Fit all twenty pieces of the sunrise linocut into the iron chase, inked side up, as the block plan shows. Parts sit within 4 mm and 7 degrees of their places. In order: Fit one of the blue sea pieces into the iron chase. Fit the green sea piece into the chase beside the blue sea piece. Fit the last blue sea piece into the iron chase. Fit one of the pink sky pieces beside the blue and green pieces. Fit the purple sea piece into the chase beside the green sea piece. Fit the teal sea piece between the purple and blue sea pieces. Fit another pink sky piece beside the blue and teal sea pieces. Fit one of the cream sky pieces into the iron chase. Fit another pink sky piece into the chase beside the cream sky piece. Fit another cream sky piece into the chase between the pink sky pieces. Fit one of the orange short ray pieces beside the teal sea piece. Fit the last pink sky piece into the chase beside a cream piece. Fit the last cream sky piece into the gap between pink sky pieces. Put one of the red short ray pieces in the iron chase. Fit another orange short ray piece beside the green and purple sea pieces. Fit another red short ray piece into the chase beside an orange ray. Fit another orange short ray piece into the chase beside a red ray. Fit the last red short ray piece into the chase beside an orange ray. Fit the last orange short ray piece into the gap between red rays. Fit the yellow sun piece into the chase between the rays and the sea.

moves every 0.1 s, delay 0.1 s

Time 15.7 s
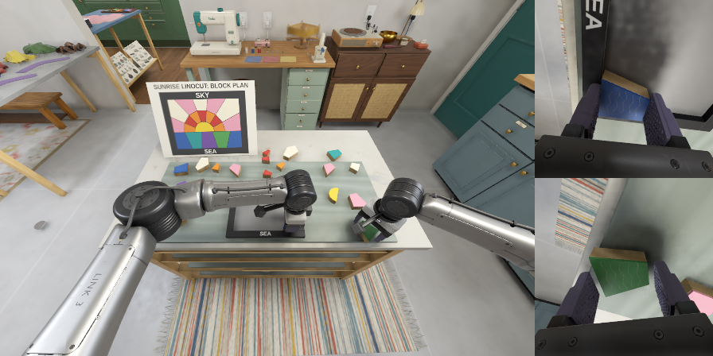C552 R584638308500600500439500579066e641580252 L522636313500600500499500600052e442585295 E500552

hold
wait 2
R500500500500500500493 L501501499
R500500500500500500504
hold
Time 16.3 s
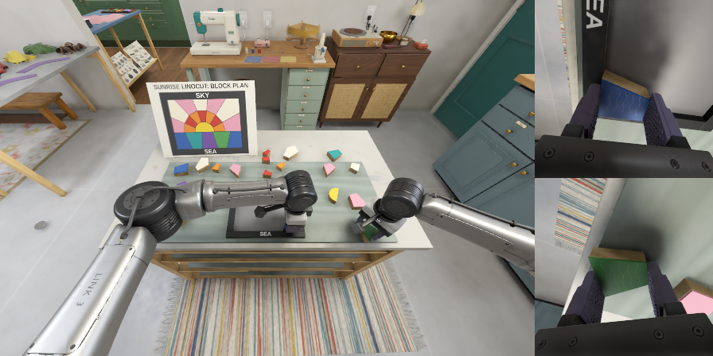C552 R584638308500600500439500579052e641581252 L522636313500600500499500600052e443585295 E500552

hold
R501496500 L501501499500499500514
R501492499 L501501499500499500505
R501488499e501493499 L501501499500500500500
R500486500e501490500
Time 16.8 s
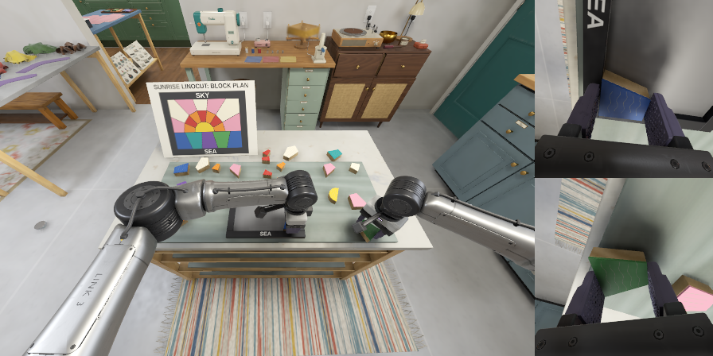C552 R584636308500600500439500579052e641580252 L523637313500600500499500600059e443585295 E500552

R500488500e500492501
R500492500e500498500
R500496499
hold
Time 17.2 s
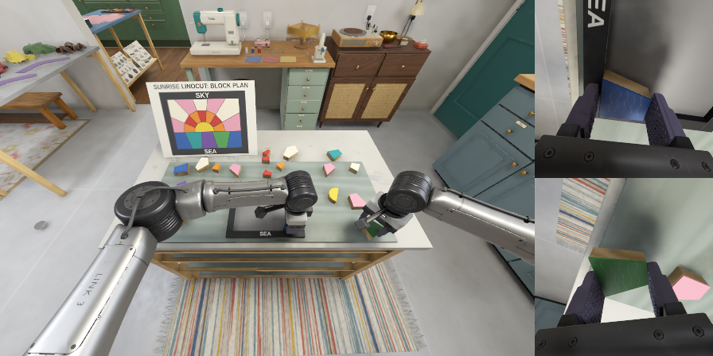C552 R584632308500600500439500579052e642577252 L523636313500600500499500600057e443585295 E500552

hold
hold
R492491501500495500500 L500494500
R484484501500489500500 L499488500500499500500
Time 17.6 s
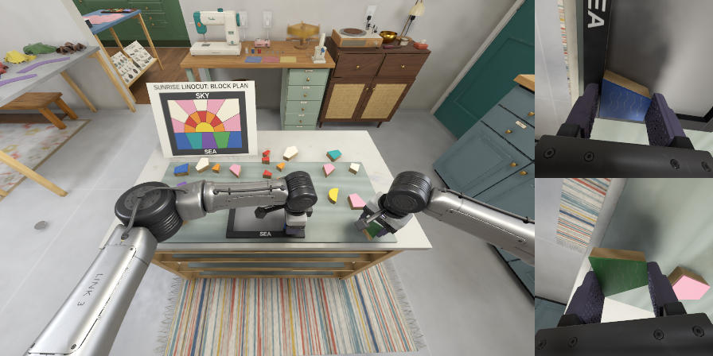C552 R584632308500600500438500579052e642578252 L523637313500600500499500600057e443586295 E500552

R473483503500485500500 L494483504500495500500
R464488503500482500500 L488483508500491500510
R454492503500481500500 L479485512500487500500
R448496503500481500500e471497535 L470489515500484500500
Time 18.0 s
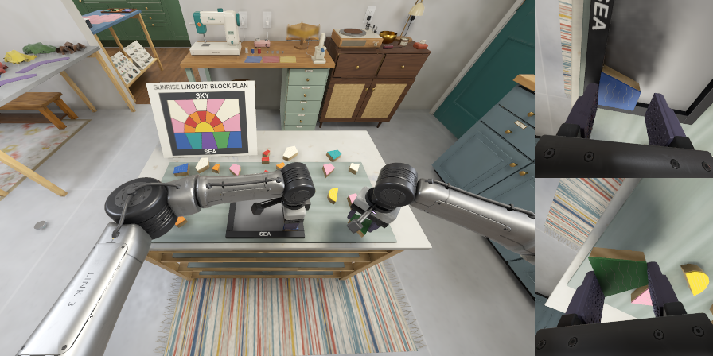C552 R571626309500600500422500562052e637576259 L519630315500600500490500599057e440582295 E500552

R445498504500481500500 L463493519500482500500
R444499504500481501500 L458496523500482500500e468496496
R445500504500481501500 L456498524500482500500e466495494
R446501504500481500500 L456500523500483500500e468498493
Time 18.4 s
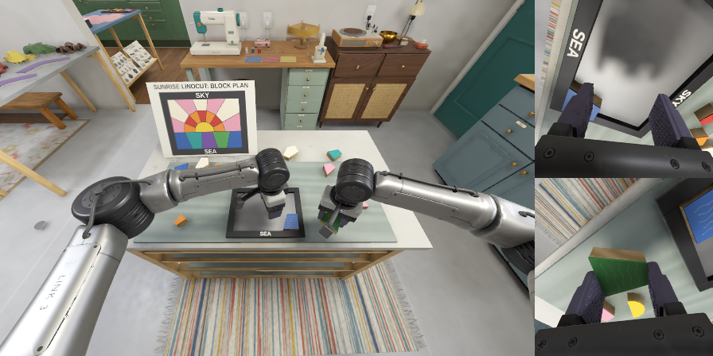C552 R548624311500600500407500538052e623576274 L503627323500600500464500593067e428580294 E500552

R446503503500481500500 L456501523500483500500e471498493
R446504503500481500500 L456501524500482500500
R450504503501481500500 L456500524500482500500
R457504503501481501500 L456499523500482500500
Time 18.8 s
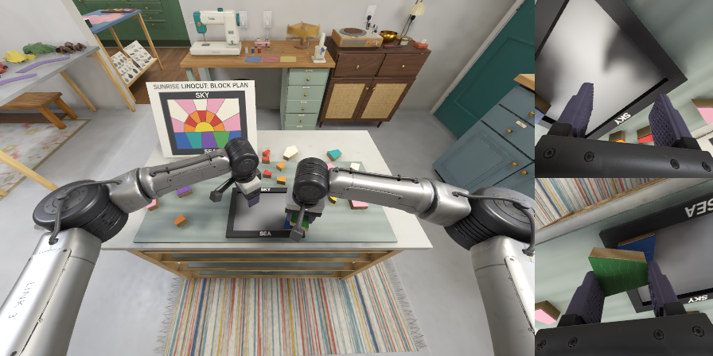C552 R525625312501600500401501510052e604577286 L484627333500600500441500581067e415579291 E500552

R467505502500481501500 L456500523500482500500
R475505502500481500500 L457501524500483500500
R483505501500481500500 L457500524500483500500
R490504501500480500500 L456499524500482501500
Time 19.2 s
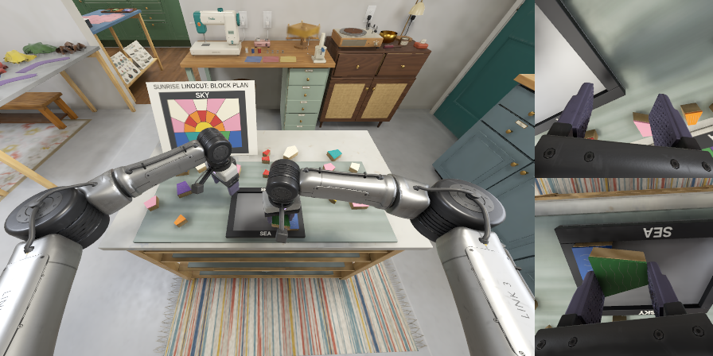C552 R511628313500600500402500482052e591578292 L465627344501600499422501563067e407580288 E500552

R496502501500478500500e496497501 L456500523501482501500e489495496
R499501500500475500500 L456500524501482500500
R500500500500471500500 L456499524501483500500
R500500500500467500500 L456501524500483500500
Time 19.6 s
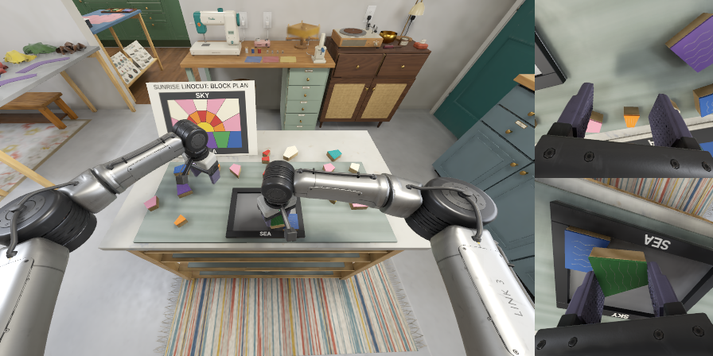C552 R509629313500600500414500449052e588578293 L446627354500600500408500540067e402579285 E500552

R500500500500465500500 L456502523500482500500
R500500500500464500500 L457503523500482500500
R500500500500464500500e501496500 L461504522501483501500
R500500500500465500500 L466504519501483501500
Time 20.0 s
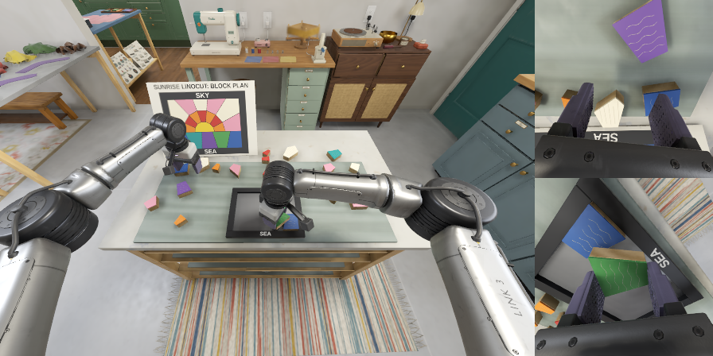C552 R509629313500600500451500413052e588578293 L428628364501600499401501515067e402579286 E500552

R501499500500468500500 L473504515500482501500
R500500500500473500500 L480504511500483500500
R500500500500481500500 L487504508501486500500
R500500500500488500500 L492503505501489500500
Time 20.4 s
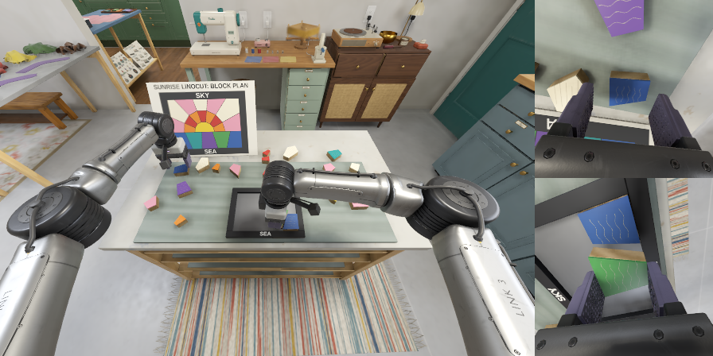C552 R509629313500600500492500400052e588577293 L417630369500600500401500490067e407580288 E500552

R500500500500494500500 L497502503
L500501501500498501500
hold
hold
